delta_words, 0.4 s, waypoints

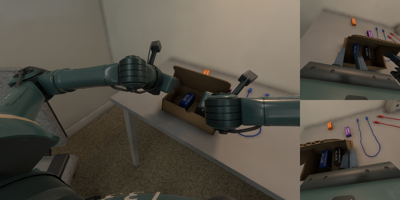R 244 298 324, 50 54 68, 81 -1 -59, 2. L 73 267 402, 54 55 64, 77 -1 -64, 30. Base. Camera 413, 0 65 76, 100 0 0

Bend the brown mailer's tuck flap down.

R right 0 tipaway 0 close 2 L up 65 near 36 tipnear 3 cw 9 tipleft 4 B500500500
